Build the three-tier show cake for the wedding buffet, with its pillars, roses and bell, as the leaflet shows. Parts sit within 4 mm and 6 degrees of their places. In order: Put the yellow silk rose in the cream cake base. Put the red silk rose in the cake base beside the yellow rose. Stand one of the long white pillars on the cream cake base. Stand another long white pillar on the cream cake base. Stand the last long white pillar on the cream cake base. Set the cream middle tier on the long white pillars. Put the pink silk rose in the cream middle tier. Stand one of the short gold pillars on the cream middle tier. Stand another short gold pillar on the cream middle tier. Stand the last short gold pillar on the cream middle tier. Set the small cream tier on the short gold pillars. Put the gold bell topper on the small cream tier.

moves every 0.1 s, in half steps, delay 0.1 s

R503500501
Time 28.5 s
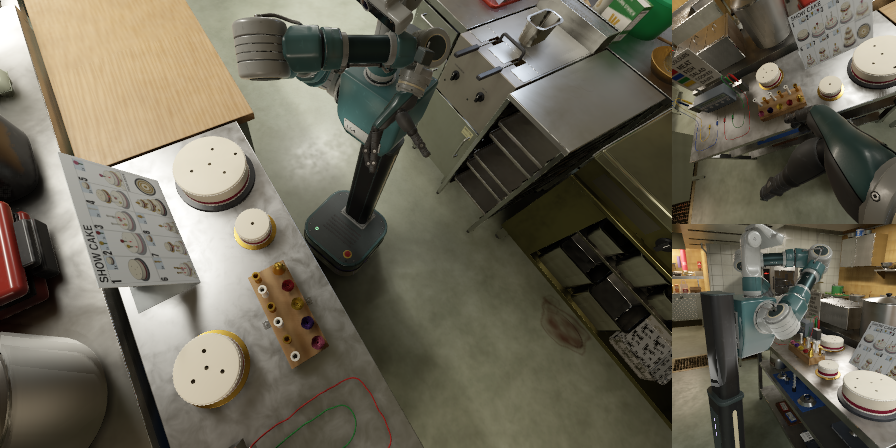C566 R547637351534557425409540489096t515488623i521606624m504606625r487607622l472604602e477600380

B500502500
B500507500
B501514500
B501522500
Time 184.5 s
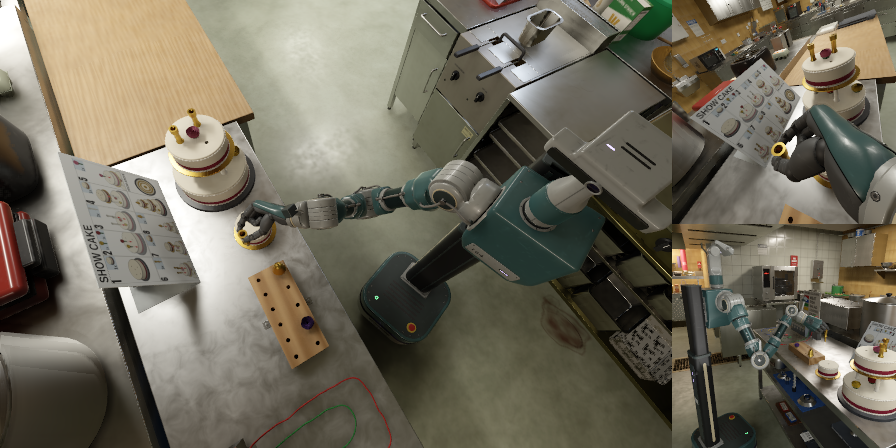C566 R455688332432555452442500581009t515529624i516560626m506545563r490543556l478541551e546723371

R458462593500512500500e476476525
R457462594501514502500e476474525
R457462594501514502500e476472525
R459464595500512500500e476470523
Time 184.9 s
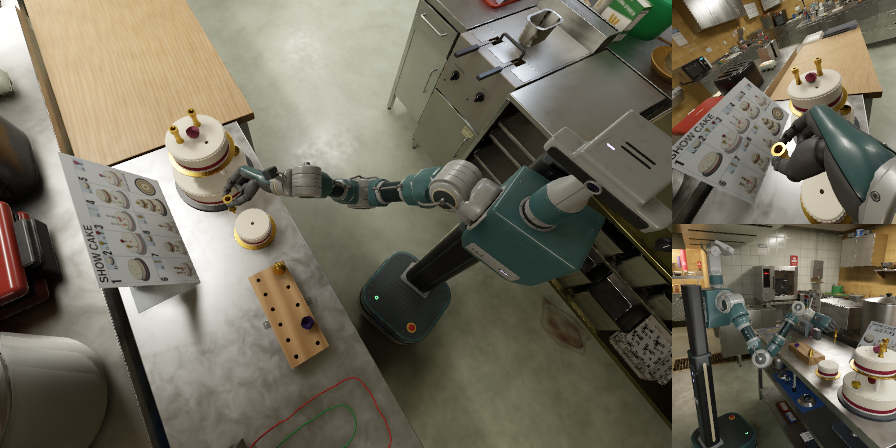C566 R446681350428555457449499586009t515529624i516560626m506545563r490543556l478541551e542719375

R459464595500512500500e473468522
R458462593501512502500e473466522
R458462593501514502500e472464520
R458464593500514500500e472460520
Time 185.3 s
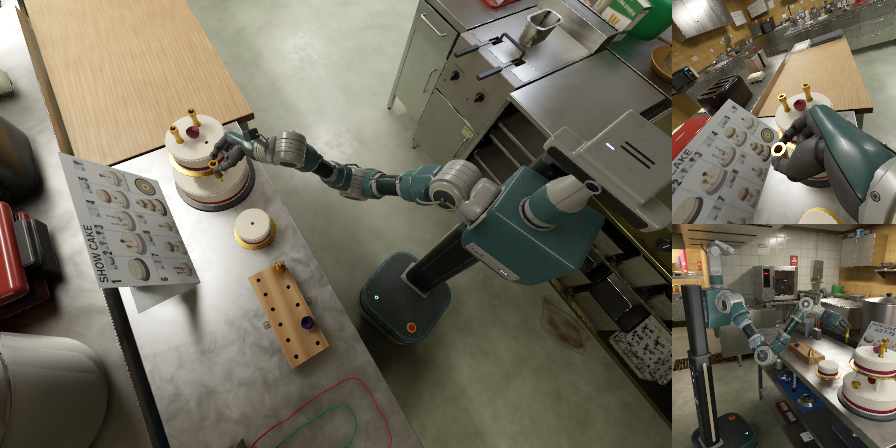C566 R435673373424555465458499591009t515529624i516560626m506545563r490543556l478541551e534710381

R460464592500512500500e470456521
R462464587500512500500e472456520
R467468578501512502500e476458518
R474480561501510502500
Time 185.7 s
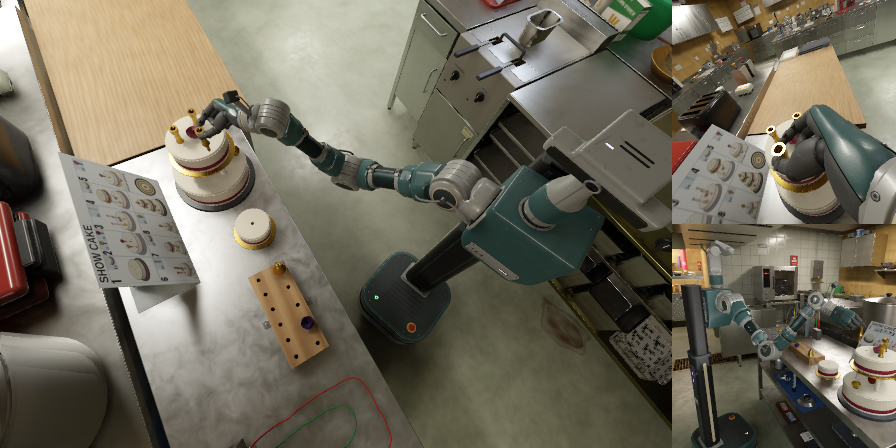C566 R426666391422555470464500593009t515529624i516560626m506545563r490543556l478541551e530703384

R483494544
R492512524500504500500
R498524510
R501520502
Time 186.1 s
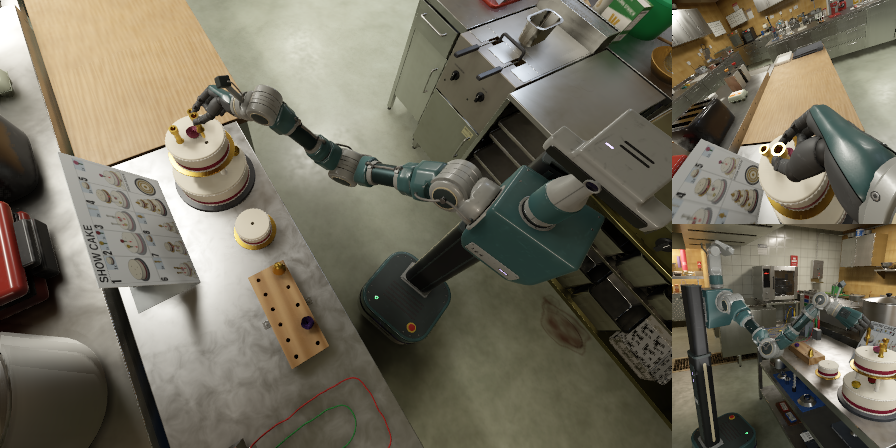C566 R422667399421555474468500595009t515529624i516560626m506545563r490543556l478541551e528699386

hold
hold
hold
R504508500
R504516500
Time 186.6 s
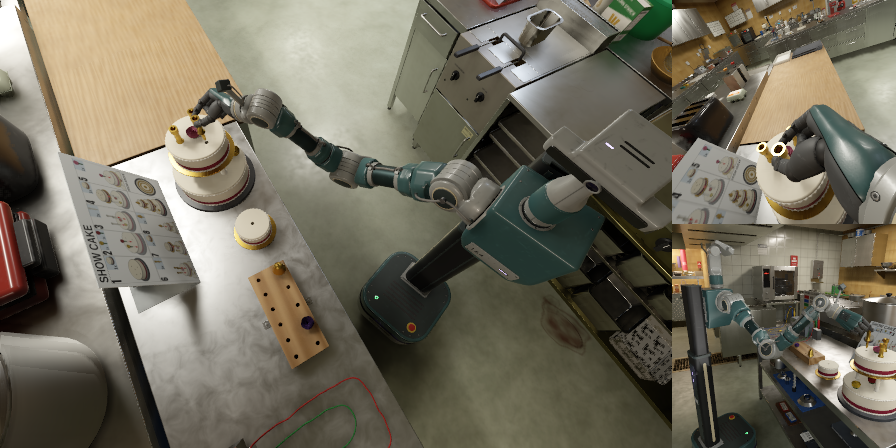C566 R422669399421555474468499595009t515529624i516560626m506545563r490543556l478541551e529701385

R504520498
R504518498
R504524498
R504530500
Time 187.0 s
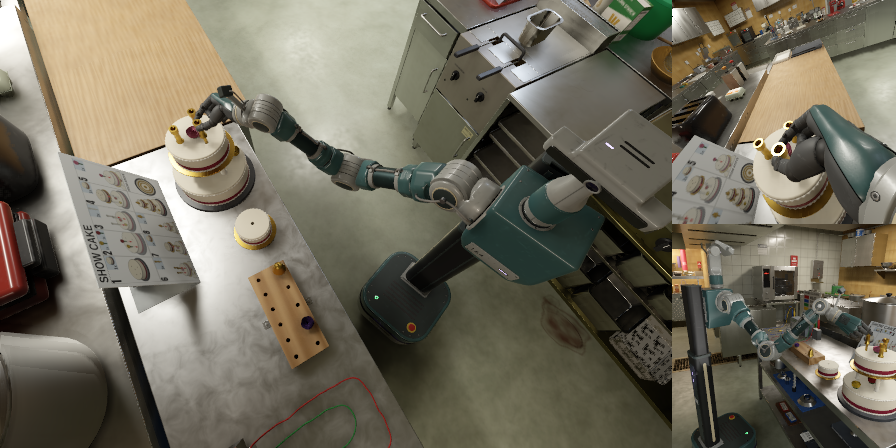C566 R422673399421555474468499595009t515529624i516560626m506545563r490543556l478541551e530703384

R503530501e513514500
R503522501
R504512500
hold
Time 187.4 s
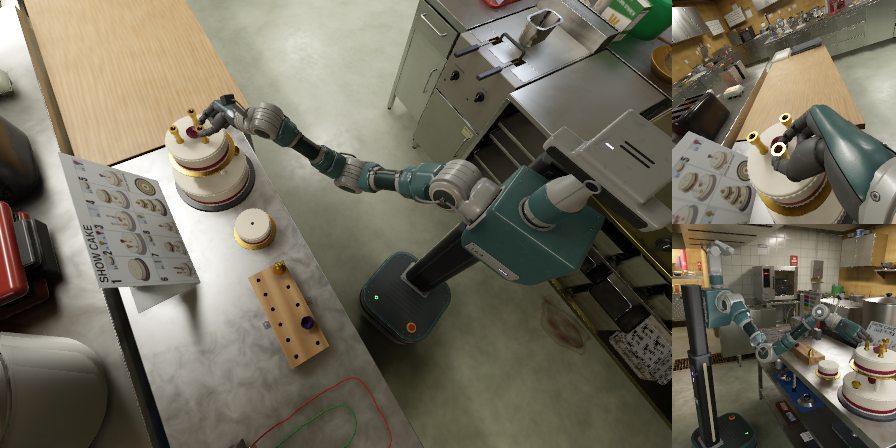C566 R422680399421555474468500595009t515529624i516560626m506545563r490543556l478541551e533707384

hold
hold
Rt502510497i502491497
Rt501503499i501497499
Rt500499500i500501500
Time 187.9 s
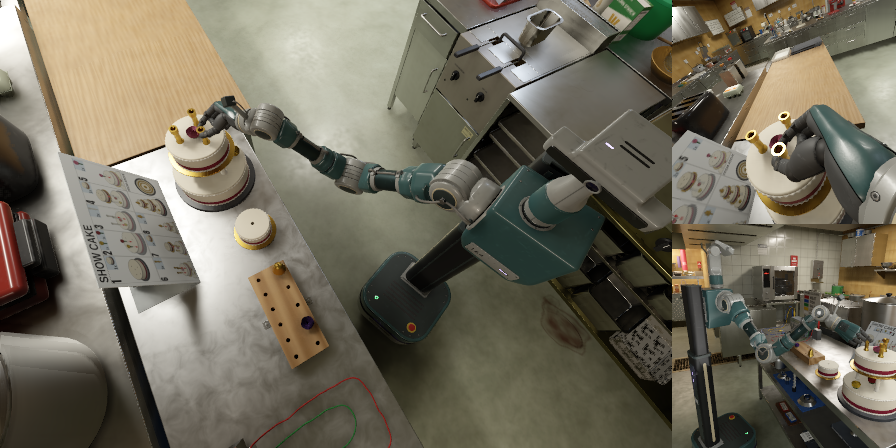C566 R422680399421555474468499595009t515529624i516561626m506545563r490543556l478541551e533707384

Ri499501500
Rt499498500i499502500
Rt500498500
Rt500494500i500507500m500500502r500499501l500499501
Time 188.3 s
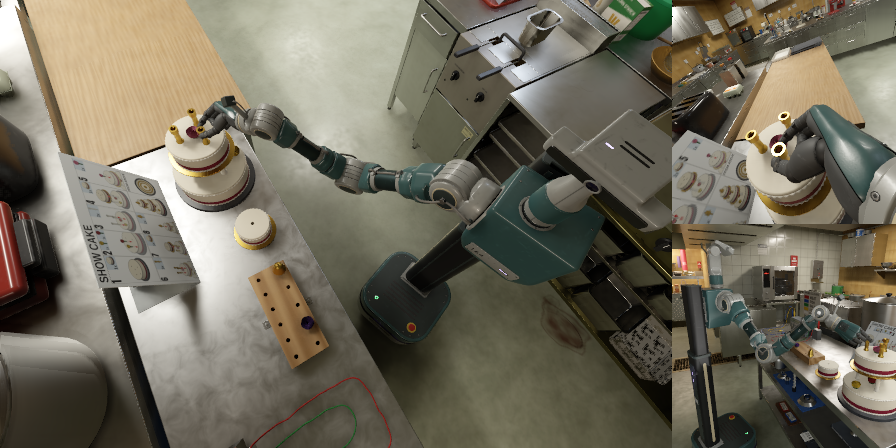C566 R422680399421555474468499595013t515527624i515563626m506545563r490543556l478541551e533707384

Rt500492500i500510500m500501504r500499502l501498503
Rt500495500m500500505r500498506l500498505
Rm500499507r500499504
Rm500498507r500497504
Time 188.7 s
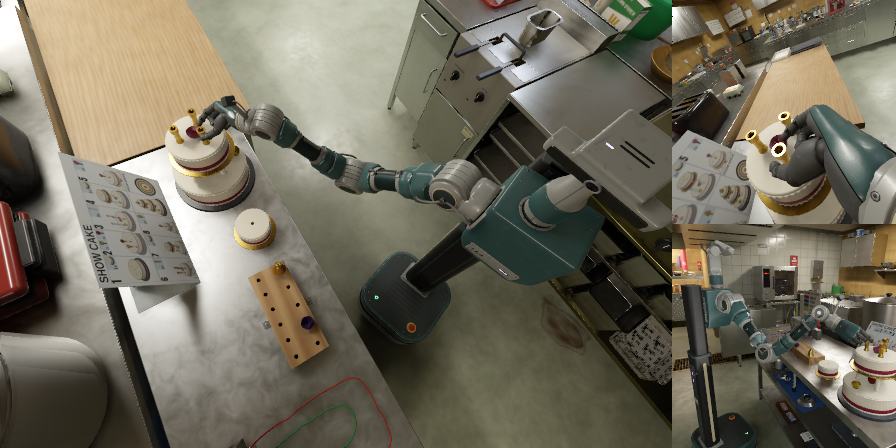C566 R422680399421555474468499595024t515520624i515573626m506545568r490541561l478539555e533707384

Rm500499505r500499505l501500502
R502496499m500500503
R502478499l501500502
R504462500t500498500i500502500m500500501l500500502
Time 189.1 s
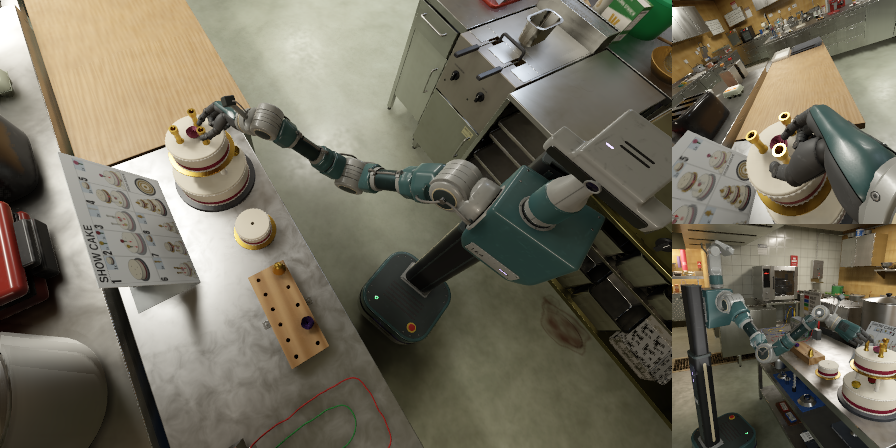C566 R422679399421555474468500595023t515520624i515573626m506544573r490540565l479539557e533707384

R512462497t500492500i500508500
R522472491t500487500i500513500
R538496486t501483500i500517500
R555520480501498497500t500482500i500518500e532534498
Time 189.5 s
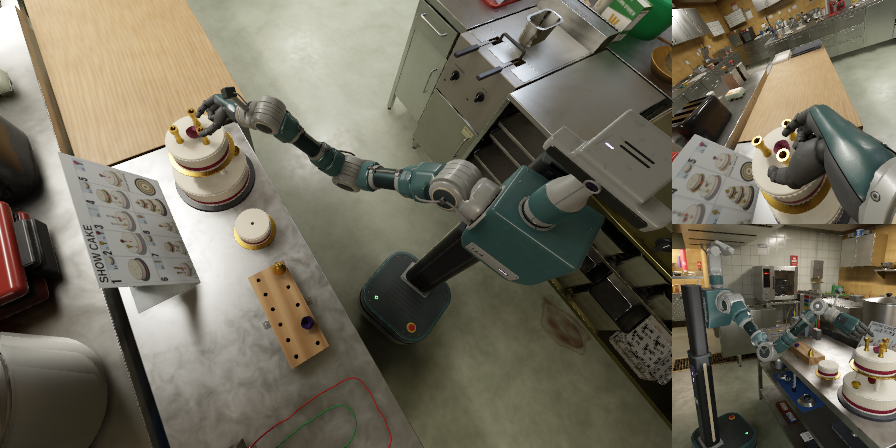C566 R426673398421555474468499595041t515509624i515586626m506544574r490540566l478539559e532706384

R568538470t500483500i500517499e548548493
R574550460501500497500t500485499i500514498e557556486
R568562447501500497500e560558478
R554568436501498497500e558554472
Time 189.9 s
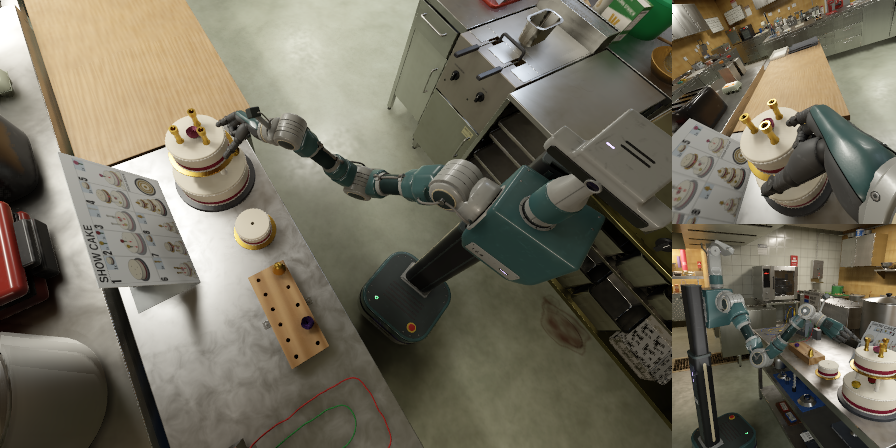C566 R439681391422557474468499595069t515490624i515604624m506544574r490540566l478539559e540714382

R542574431500498496500e553548468
R533576426e552542466
R528576424501498497500e549538463
R523576424501498497500e546534462
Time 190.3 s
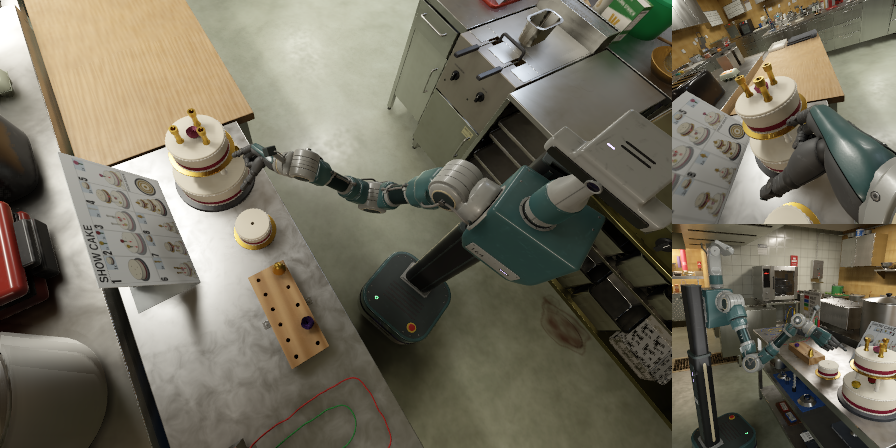C566 R449700374424559474467499594071t515488623i515604624m506544574r490540566l478539559e556727373

R520578422500498496500e542530462
R518576422e539524461
R516570428501500497500e536520460
R516564437501500497500e532516465
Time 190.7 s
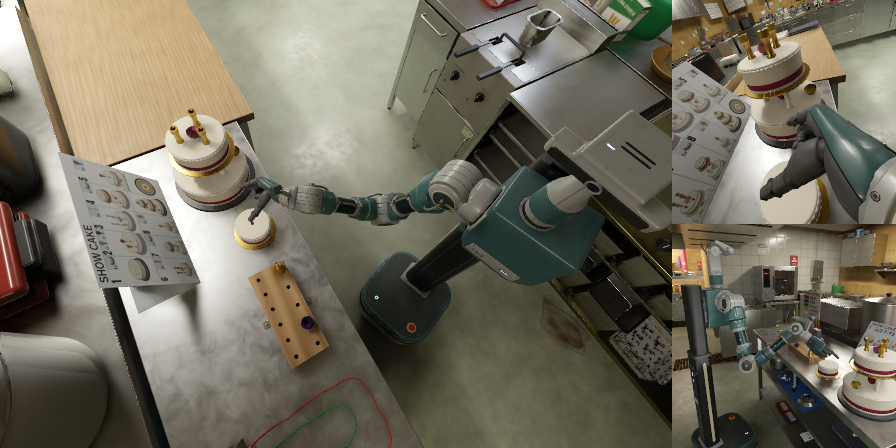C566 R452715359425560473466500594071t515488623i515604624m506544574r490540566l478539559e563732367

R511548450
R509532467
R506514484
R505504496
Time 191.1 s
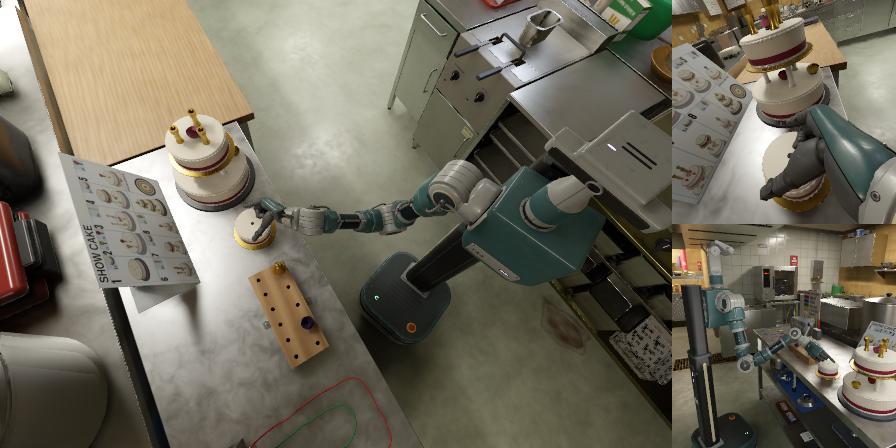C566 R454724349426561474466500594071t515488623i515604624m506544574r490540566l478539559e568735360

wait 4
Rt500497499i501506498m500501505r500500501
Rt499489495i502514494m498512524r499502516l501498505
Rt498482490i504522487m497546540r497524542l499507530
Rt501479485i505519486m498577530r496566545l494541545
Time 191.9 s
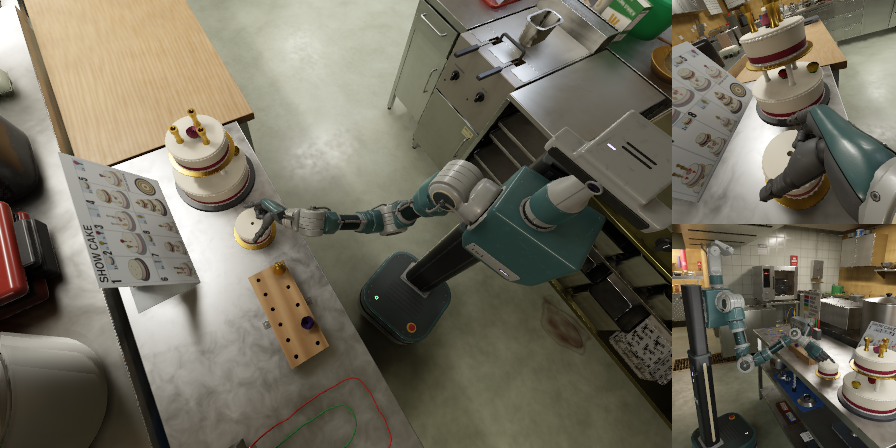C566 R454724349426561473466500594083t515482621i516613621m506548589r490540574l479538562e569735360

Rt499486489i504513489m499575510r497586523l489579526
Rt500493492i502506493r500562502l489577499
Rt500497496i501503495r502528492l494549479
Rr501512493l501517485
